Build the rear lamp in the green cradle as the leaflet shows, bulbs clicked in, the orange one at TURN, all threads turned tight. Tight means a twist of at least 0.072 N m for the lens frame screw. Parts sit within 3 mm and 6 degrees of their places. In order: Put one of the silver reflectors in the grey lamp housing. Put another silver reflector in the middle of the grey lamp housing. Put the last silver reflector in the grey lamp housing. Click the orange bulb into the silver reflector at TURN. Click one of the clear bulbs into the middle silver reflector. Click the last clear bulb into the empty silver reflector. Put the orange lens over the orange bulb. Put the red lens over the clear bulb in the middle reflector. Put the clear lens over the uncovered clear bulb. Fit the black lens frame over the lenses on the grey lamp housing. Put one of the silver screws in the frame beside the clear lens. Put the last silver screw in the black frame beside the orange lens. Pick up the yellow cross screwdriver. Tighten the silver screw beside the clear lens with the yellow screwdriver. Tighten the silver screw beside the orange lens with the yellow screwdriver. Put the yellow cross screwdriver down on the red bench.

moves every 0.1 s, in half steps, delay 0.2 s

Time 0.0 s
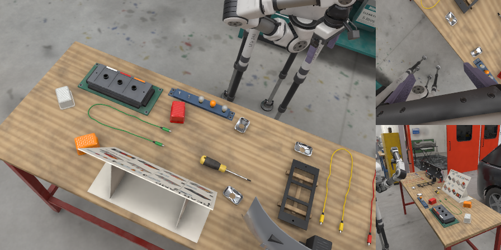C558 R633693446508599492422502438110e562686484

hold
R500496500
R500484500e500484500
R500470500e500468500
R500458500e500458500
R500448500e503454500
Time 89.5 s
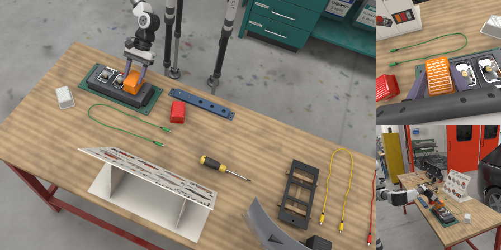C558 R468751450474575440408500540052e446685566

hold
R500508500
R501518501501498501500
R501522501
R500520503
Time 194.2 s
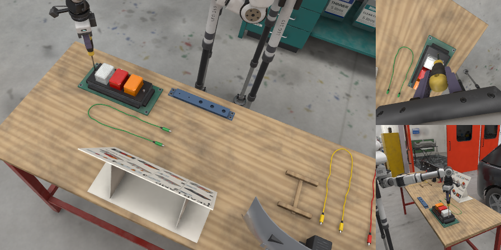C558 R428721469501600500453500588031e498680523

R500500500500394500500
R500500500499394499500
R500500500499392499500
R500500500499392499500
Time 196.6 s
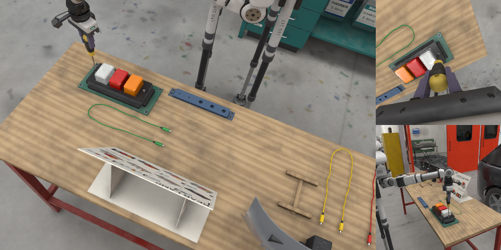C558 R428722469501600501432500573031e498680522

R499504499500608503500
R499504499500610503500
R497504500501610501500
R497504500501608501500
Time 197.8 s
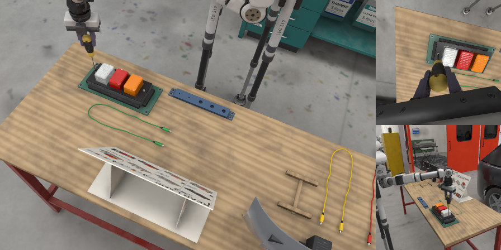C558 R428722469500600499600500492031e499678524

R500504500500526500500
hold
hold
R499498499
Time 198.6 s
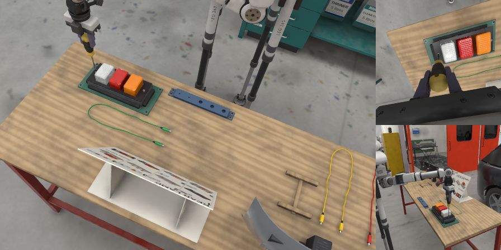C558 R428721469500600500592500461031e499676523

R500502500500394500500
R500500500499394499500
R500500500499394499500
R500500500500394500500
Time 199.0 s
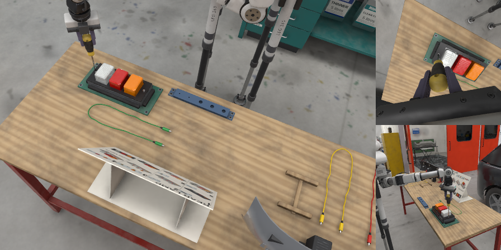C558 R428721469500600500594500535031e499677524

R500500500500394500500
R500498500500392500500
R500500500500392500500
R500500500499394499500
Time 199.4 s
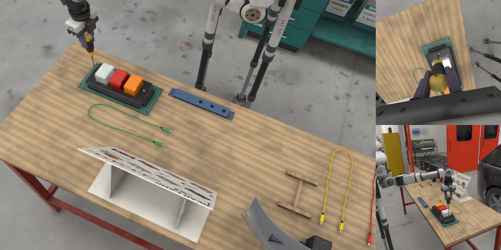C558 R428721469501600500540500591031e499679523

R500500500499394499500
R500500500500394500500
R500500500500394500500
R500500500501394499500
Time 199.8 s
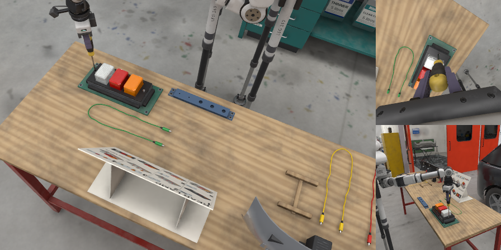C558 R428721469501600500462500593031e498680523

R500500500500394497500
R500500500499392499500
R500498500499392499500
R500498500500394500500
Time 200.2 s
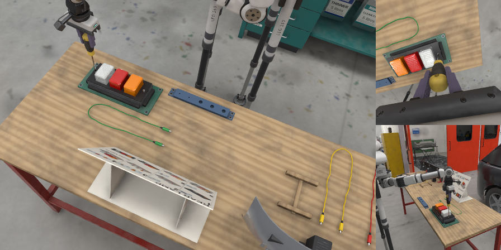C558 R428721469501600501407501538031e498681522

R500500500500394500500
R499500501499394499500
R499498501499394499500
R500500500500394500500
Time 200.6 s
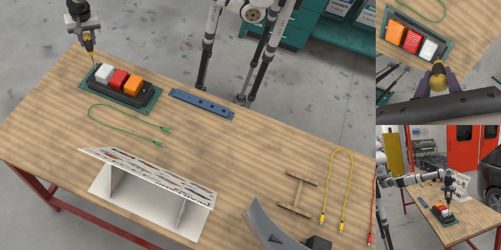C558 R428721469500600501413500451031e498681523

R501502499500400500500
R500504500501438499500
R500508500500484500500
R500508500500540500500
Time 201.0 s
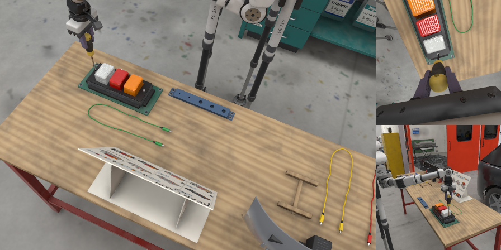C558 R428721469499600500459500409031e498682524

R500506500500584500500
R499504499500604500500
R500504500500608500500
R500504500500608503500
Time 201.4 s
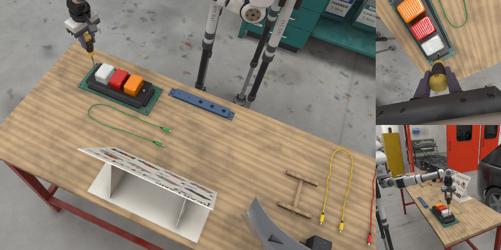C558 R428722470500600501429501430031e498682523

R501504499500608503500
R499504499499610501500
R499504499500610500500
R499504499500608500500
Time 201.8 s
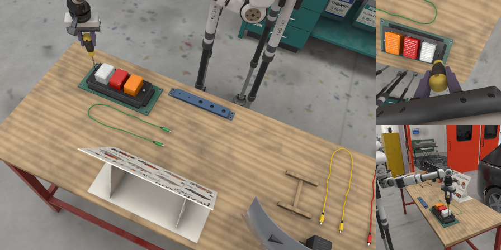C558 R428722470501600501401500512031e498681523

R499504499500608503500
R499504499500608503500
R499504499500608503500
R499504499500610503500
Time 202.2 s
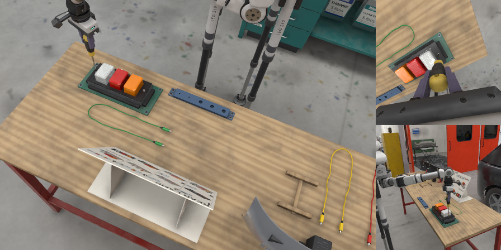C558 R428722469501600501439500579031e498680523

R499504499500610503500
R499504499501608501500
R497504500501608501500e500506503
R499504501500608503500
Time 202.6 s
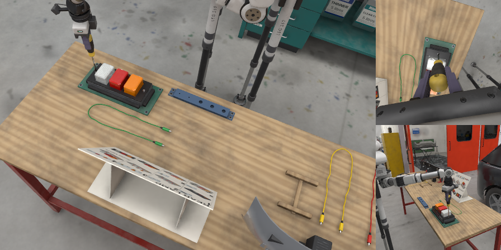C558 R428722469501600500515500599031e499679523

R499504501500608503500
R499504501501608501500
R499504499501610501500
R499504499501610501500
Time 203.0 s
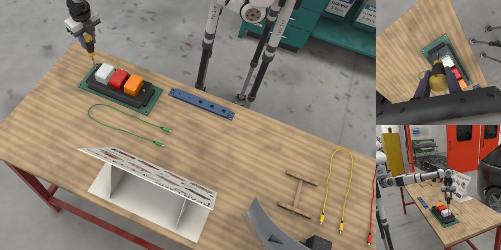C558 R428722469501600499575500566031e499680524

R499504501501608501500
R499504501501608501500
R500504500501602501500
R500504500501564501500
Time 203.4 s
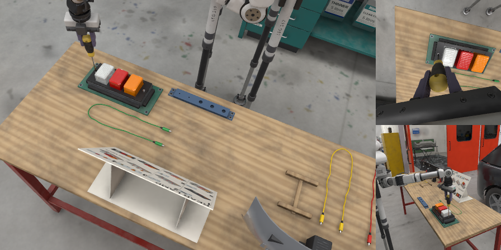C558 R428722469500600499600500492031e499678524

R500504500500524500500
hold
hold
R500498500
